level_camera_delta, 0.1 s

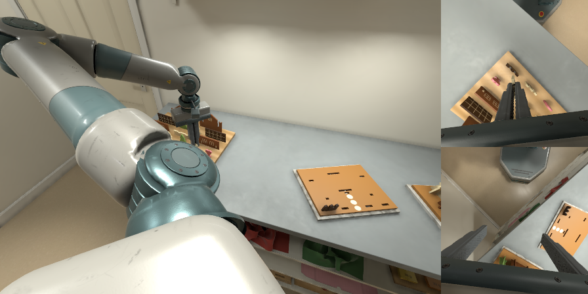R 521 304 88, 0 100 0, -36 0 93, 128. L -104 487 539, -1 100 1, -89 0 -47, 5. Base. Head 69 43. Camera 604, 0 68 73, 100 0 0

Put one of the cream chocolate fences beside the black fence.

R500500500500500500500 L556499475500525499495 B500500500
